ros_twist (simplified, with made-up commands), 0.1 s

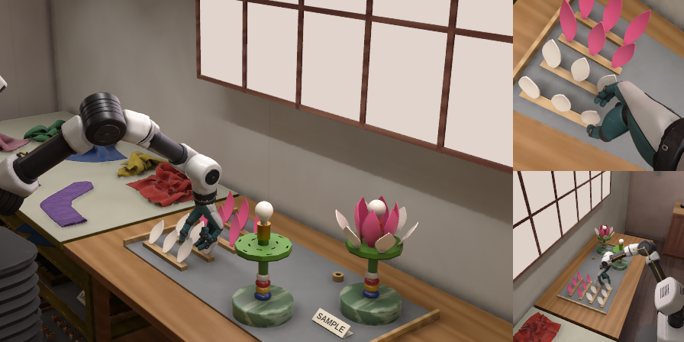R 484 -408 74, -47 28 -84, 85 -12 -51, 47, tips 15 15 124, 24 77 125, 6 78 125, -10 40 66, -21 39 60. Base. Camera -716 -1785 915, 68 65 -33, 69 -72 1

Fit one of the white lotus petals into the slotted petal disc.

twist: {linear: {x: -0.014, y: 0.007, z: -0.027}, angular: {x: 0.00, y: 0.00, z: 0.00}}
gripper: {position: 0.040}
thumb: {thumb_x: 0.000, thumb_y: 0.011, thumb_z: 0.000}
index: {index_x: 0.000, index_y: -0.010, index_z: 0.000}
middle: {middle_x: 0.000, middle_y: -0.015, middle_z: 0.000}
ring: {ring_x: 0.000, ring_y: 0.000, ring_z: 0.000}
little: {little_x: 0.000, little_y: 0.000, little_z: 0.000}
cmd_vel: {linear: {x: 0.000, y: 0.000}, angular: {z: 0.00}}
